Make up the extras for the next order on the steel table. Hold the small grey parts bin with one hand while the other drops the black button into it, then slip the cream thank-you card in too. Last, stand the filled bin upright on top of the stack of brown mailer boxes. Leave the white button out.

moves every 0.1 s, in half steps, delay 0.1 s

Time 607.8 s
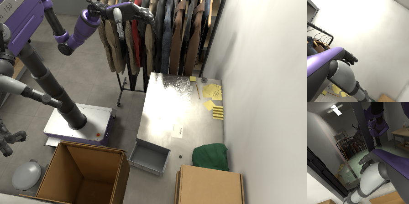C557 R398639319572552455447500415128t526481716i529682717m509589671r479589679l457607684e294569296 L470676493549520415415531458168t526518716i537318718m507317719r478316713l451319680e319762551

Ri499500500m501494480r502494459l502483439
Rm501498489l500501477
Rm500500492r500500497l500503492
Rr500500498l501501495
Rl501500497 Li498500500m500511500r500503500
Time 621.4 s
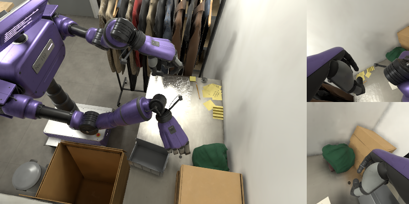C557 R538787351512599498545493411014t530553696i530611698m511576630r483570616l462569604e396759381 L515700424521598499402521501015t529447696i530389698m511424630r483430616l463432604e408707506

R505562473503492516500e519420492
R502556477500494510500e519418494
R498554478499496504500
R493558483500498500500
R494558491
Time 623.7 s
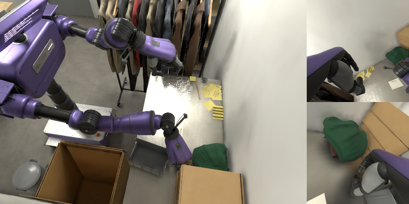C557 R541817344500600500549500413014t530553696i530611698m511576630r483570616l462569604e397752379 L515699424521598500402521501015t529447696i530389698m511424630r483430616l463432604e408706506

hold
R486498501
R486500501
hold
hold
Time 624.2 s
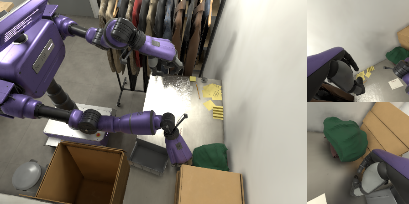C557 R540818344500600500549500413014t530553696i530611697m511576630r483570616l462569604e397753379 L515700424521598500402521501015t529447696i530389698m511424630r483430616l463432604e408706506

hold
Ri499501502
hold
R493488505i499502503
R493486505
Ri499503503
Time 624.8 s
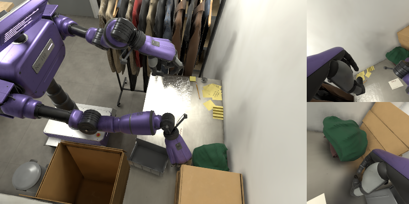C557 R540817343499600500549500413014t530553696i530610697m511576630r483570616l462569604e397753379 L515699424521598500402521501015t529447696i530389698m511424630r483430616l463432604e408706506

Ri498503502
hold
Ri498503502
R491488504
Ri499504502
R493488503
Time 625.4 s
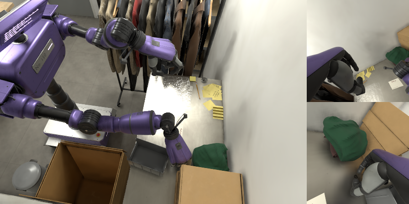C557 R539818343499600499549500413014t530553696i530610697m511576630r483570616l462569604e397754379 L515699424521598500402521501015t529447696i530389698m511424630r483430616l463432604e408706506

R495486505t500505500i500497502
R497482505i500497501
R497480505i500496501
R496480509t499503500i500495501
Ri500495500
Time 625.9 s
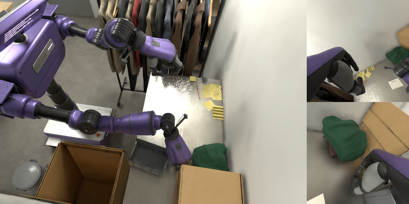C557 R540817343499600500549500413007t530558696i530607698m511576630r483570616l462569604e397753379 L515700424521598500402521501015t529447696i530389698m511424630r483430616l463432604e408706506

Rt500502500i501495500
Rt500503500i501494500
Rt500503500m499500500
Rt500503500i501494500
Rt500504499i501494499
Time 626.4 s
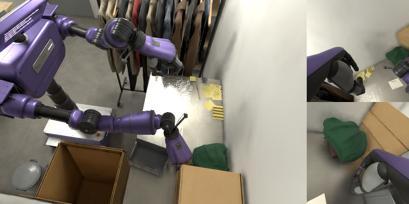C557 R540816344499600500549500413000t529562696i531600699m511576630r483570616l462569604e397752379 L515699424521598500402521501015t529447696i530389698m511424630r483430616l463432604e408706506

Ri501494499
R490490502t500504500i501494500
Rt500503500i501496500
R490490502t500504500
R490492502t500504500
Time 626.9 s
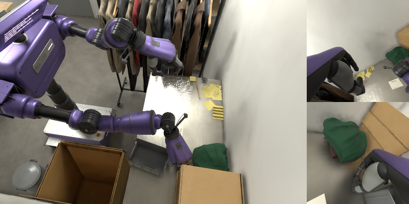C557 R540816344499600500549500413000t529567696i533592699m510576630r483570616l462569604e397752379 L515699424521598500402521501015t529447696i530389698m511424630r483430616l463432604e408706506

Rt500504500
Rt500499500i499499500
Rt501502499i500497499m500500498r500500498l501500498
Rt500502499m500500495r500501495l501501496
R489488504t501504499i501496498m500499494r500500495l501501495
R491484504t500502499i500498498m500500494r500500495l501501496
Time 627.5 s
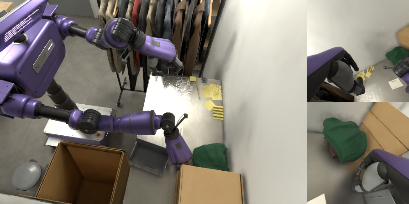C557 R540816344499600500549500413000t529569696i533591698m510575624r483570611l463570600e397753379 L515700424520598500402520501015t529447696i530389698m511424630r483430616l463432604e408706506

R491478504i500498499m500500495r500501495l500501496
R493466503m501501496
R493462503t500501499i500499499
R496458503t500495500i499506500m500500503r500500503l501499502
R497460505t500486503i498516500m500500508r500499507l500499503
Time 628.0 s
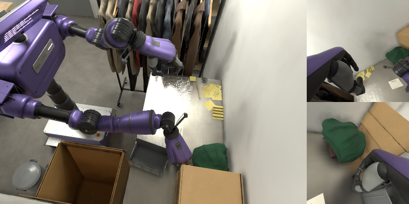C557 R540812343499600500549501413000t529567695i532595698m511576622r483571609l463570598e398752379 L515699424521598500402521501015t529447696i530389698m511424630r483430616l463432604e408706506

R497468507t500484501i497519500m500500509r500499508
R495480505m500500504r500500504l500500503
Rm500500503r500500503l501500503
Rt500499499
Rl501499502
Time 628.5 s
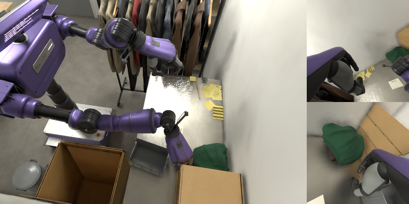C557 R540810344500600500549500413015t529552696i530612698m511576630r483570616l463570602e398750379 L515700424521598500402521501015t529447696i530389698m511424630r483430616l463432604e408706506

Rl500499502
Rl500499502
hold
R491490504
hold
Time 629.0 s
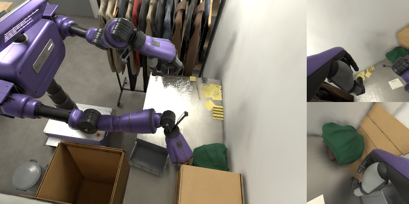C557 R540810344499600500549500413015t529553695i530612698m511576630r483570616l462568604e398751379 L515700424521598500402521501015t529447696i530389698m511424630r483430616l463432604e408706506

R491492504
R493494503
R493502503
R493508503
R488516502
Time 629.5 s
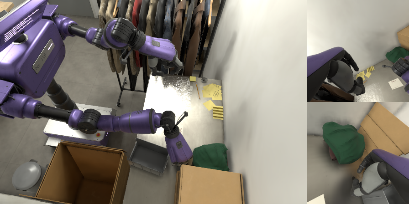C557 R541812344500600500549500413015t529553695i530612698m511576630r483570616l462568604e398751379 L515699424521598500402521501015t529447696i530389698m511424630r483430616l463432604e408706506

R486520501500500498500
R488518500
R490508500
R493496503
R491490504
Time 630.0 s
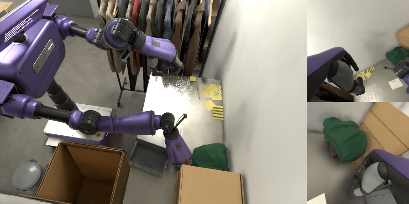C557 R540817344500600500549500413015t529553695i530612698m511576630r483570616l462568604e397754379 L515700424520598500402520501015t529447696i530389698m511424630r483430616l463432604e408706506

hold
hold
hold
hold
hold
